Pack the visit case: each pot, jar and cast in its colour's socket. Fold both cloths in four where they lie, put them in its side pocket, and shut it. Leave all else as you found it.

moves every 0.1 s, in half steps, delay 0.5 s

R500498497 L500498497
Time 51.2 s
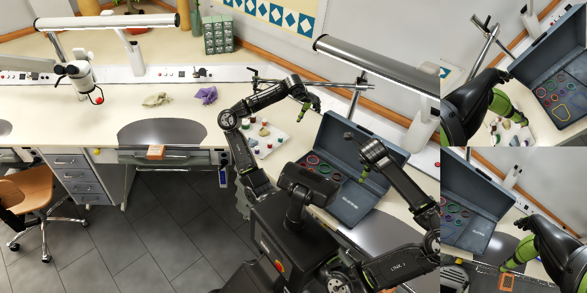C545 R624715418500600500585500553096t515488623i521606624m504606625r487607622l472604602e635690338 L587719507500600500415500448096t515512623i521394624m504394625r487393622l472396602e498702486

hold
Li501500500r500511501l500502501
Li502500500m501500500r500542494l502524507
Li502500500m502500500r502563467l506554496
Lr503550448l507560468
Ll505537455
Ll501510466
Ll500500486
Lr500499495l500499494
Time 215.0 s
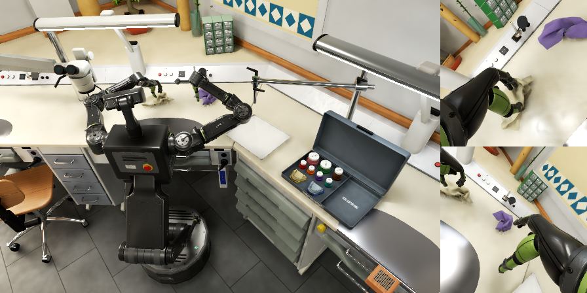C545 R454747605500598518501482598096t515488623i523606624m506606625r490540566l479539560e514731532 L383784658504600507458508410038t515479624i524426626m506425625r491460566l479461559e311747587

L524522527503504500500
L514514515
hold
L499500499500500500500
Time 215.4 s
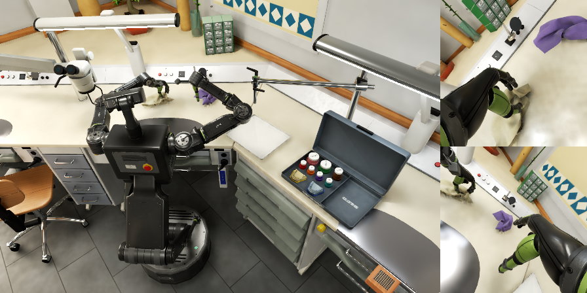C545 R454747605500598518501482598096t515488623i523606624m506606625r490540566l479539560e514731532 L392791667504600507453508412038t515480624i524427625m506427626r490460566l479461559e324752590

hold
L499496499
hold
L499500499
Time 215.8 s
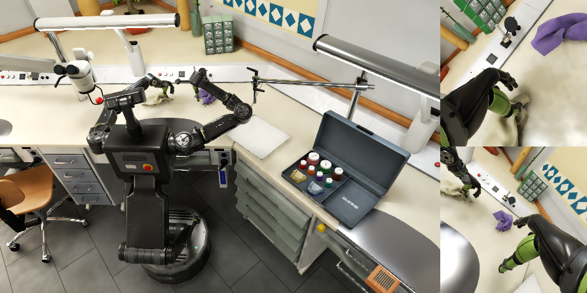C545 R454747605500598518501482598096t515488623i523606624m506606625r490540566l479539560e514731532 L397796672505600508450509414037t515479624i524427625m506427626r490460566l479461559e332754590

L497512497
L497524497
L496530499
L497530497
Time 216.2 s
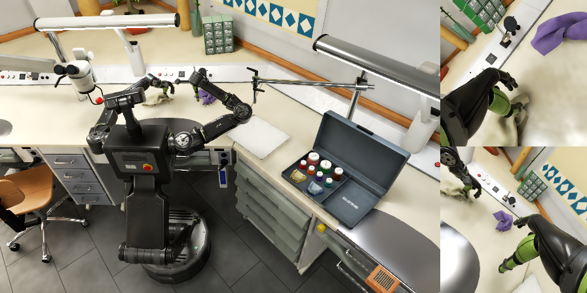C545 R454747605500598518501482598096t515488623i523606624m506606625r490540566l479539560e514731532 L397796672504600507450509414037t515479624i524427625m506427626r490460566l479461559e332753590

L497524497
L499514499
L499508499
L498508496
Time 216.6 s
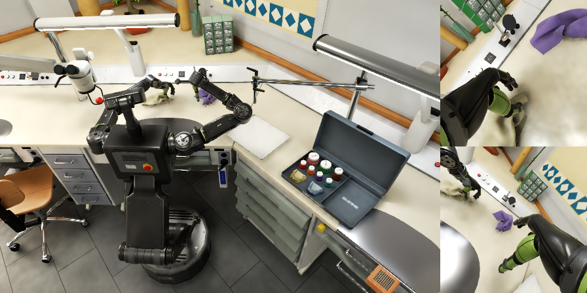C545 R454747605500598518501482598096t515488623i523606624m506606625r490540566l479539560e514731532 L397799673504600508450509414037t515479624i524427625m506427626r490460566l479461559e332756590

hold
Lt500501501
hold
hold
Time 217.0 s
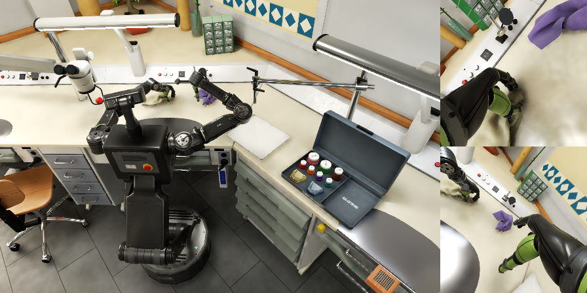C545 R454747605500598518501483598096t515488623i523606624m506606625r490540566l479539560e514731532 L397804673505600507450509414037t515479624i524427625m506427626r490460566l479461559e332758590

L499502499t500499500i500501500m500501500
L497500497
Lt501492499i500504500m500504499
Lt502482496i499508498m500508497r500500497l500500498
Lt502474492i499513497m500513496l501500497
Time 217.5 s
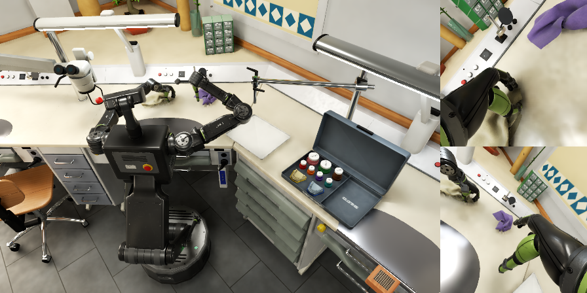C545 R454747605500598518501482598096t515488623i523606624m506606625r490540566l479539560e514731532 L397805672505600508450509414036t515478625i524427625m506427626r490460566l479461559e332758590

L499496499t499505501i500499500m500500501r500500501l500500501
Lr500500502l500500502
Lt499512504i501495502m500496502
Li500498501
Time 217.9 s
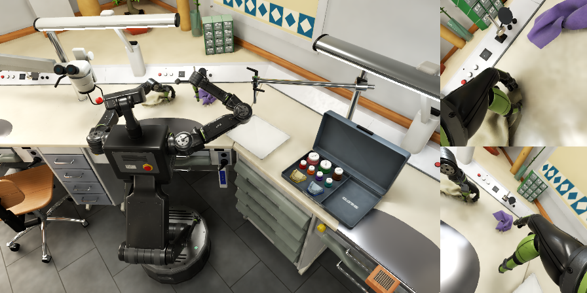C545 R454747605500598517501483598096t515488623i523606624m506606625r490540566l479539560e514731532 L397805672504600507450509414029t515474624i524430625m506430625r490460566l479461559e332758590

Lt501493499i500503500m500503500l500500499
Lt502483496i499508498m500508498r500499498l501500498
Lt500500501i500504500m500503500r500500501l501500500
Lt500498500i500502500m500501500r500499500
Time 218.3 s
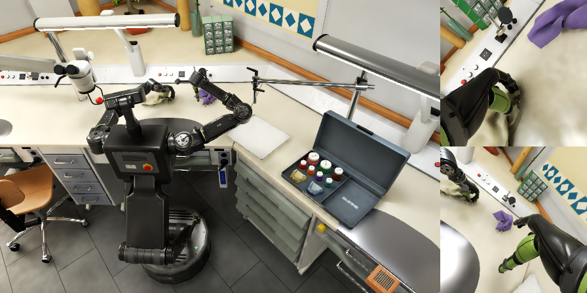C545 R454747605500598518501482598096t515488623i523606624m506606625r490540566l479539560e514731532 L397805673504600507450509414025t515472624i523432625m506433625r490460565l479461559e332758590

Lt500493498i500505499m500504499r500499498l500499498
Lt502480492i499510497m500509496r500500497l500500497
Lt502479491i498511496m499511495r500500497l501500497
L497500497t502480490i498511496m499511495r500500497l501499498
